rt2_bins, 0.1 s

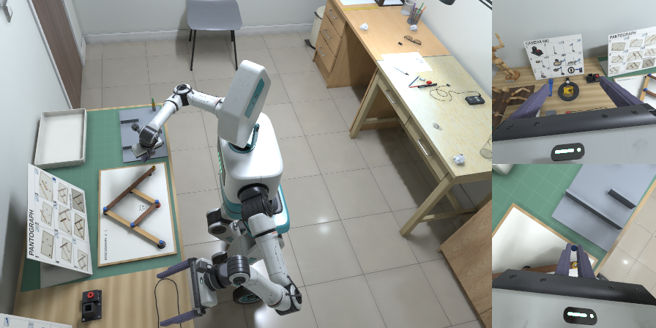R 461 -282 76, 15 -29 -95, -88 -48 1, 15. L 381 503 377, 83 1 -56, 3 -100 4, 128. Base. Camera 299 891 1510, -17 -60 -78, -98 17 8

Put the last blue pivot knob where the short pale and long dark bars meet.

0 136 144 130 128 128 142 255 128 128 128 128 128 128 0 128 128 128
